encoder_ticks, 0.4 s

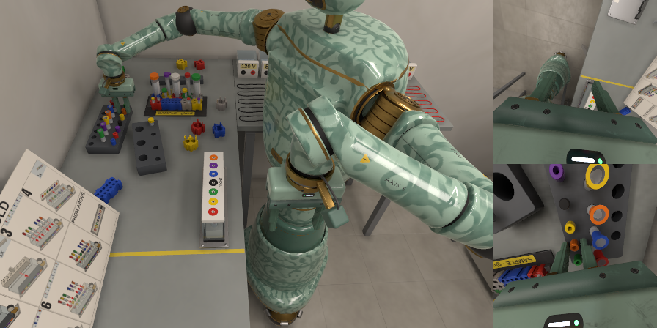R joints 79 62 -92 65 -115 88 -87, 489 -516 47, 0 1 -100, 90 -43 -1, 22. L joints 117 70 -86 117 163 -140 -11, 362 332 328, -1 0 -100, 90 -43 -1, 68. Torso joints 402. Base. Camera 619 559 805, -38 -59 -72, -87 50 5
2952,2757,1003,2792,736,3046,1055,22,3380,2840,1067,3381,3905,459,1923,68,402,0,0,2048

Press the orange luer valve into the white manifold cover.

2951,2758,1003,2793,737,3045,1056,0,3380,2840,1067,3381,3905,459,1923,68,402,0,0,2048
